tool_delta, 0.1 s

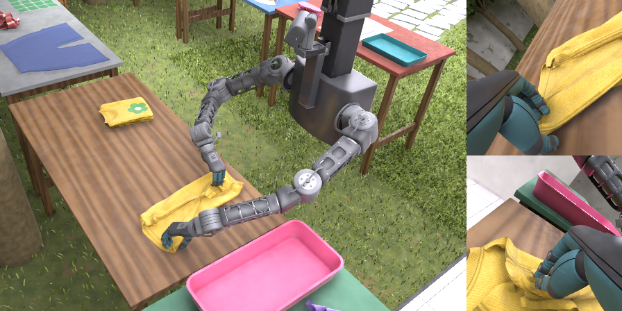R 19 1285 1385, 9 98 -15, 50 -18 -85, 0, tips 16 42 123, 22 52 126, 3 48 126, -13 47 122. L -128 1316 1075, -15 99 -2, 94 13 -33, 33, tips 16 -22 124, 21 -70 126, 4 -70 125, -13 -71 122. Base. Camera 1335, 4 63 77, 100 -6 0

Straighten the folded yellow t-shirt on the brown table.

R500500500500500500501t506538476i496473486m503487492r500500500 L501500504501500500491t499495500i500506500m500505500r500506500 B500500500
